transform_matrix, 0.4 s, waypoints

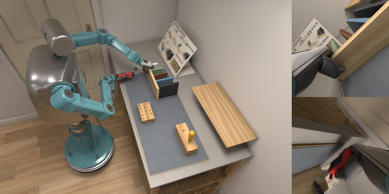R 456 173 69, 100 7 -6, -9 86 -51, 35, tips 5 21 123, 23 68 125, 5 73 126. L 620 146 87, 5 2 -100, -100 -2 -5, 8, tips 16 -44 120, 22 -67 128, 7 -67 127. Base. Camera 302 -980 1219, 16 61 -78, 97 -26 0
right matrix: -0.020 -0.090 0.996 0.456 -0.509 0.858 0.068 0.173 -0.861 -0.505 -0.063 0.069; gripper: 0.035; thumb: 0.005 0.021 0.123; index: 0.023 0.068 0.125; middle: 0.005 0.073 0.126
left matrix: 0.018 -0.998 0.054 0.620 -1.000 -0.017 0.017 0.146 -0.016 -0.055 -0.998 0.087; gripper: 0.008; thumb: 0.016 -0.044 0.120; index: 0.022 -0.067 0.128; middle: 0.007 -0.067 0.127
base: 0.000 0.000 0.000

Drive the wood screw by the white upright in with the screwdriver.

right matrix: -0.017 -0.088 0.996 0.467 -0.507 0.860 0.067 0.172 -0.862 -0.503 -0.060 0.070; gripper: 0.021; thumb: 0.008 0.053 0.113; index: 0.021 0.048 0.118; middle: 0.004 0.059 0.121
left matrix: 0.026 -1.000 0.010 0.608 -0.999 -0.026 0.020 0.147 -0.020 -0.010 -1.000 0.067; gripper: 0.000; thumb: 0.022 -0.079 0.097; index: 0.019 -0.023 0.105; middle: 0.005 -0.041 0.115
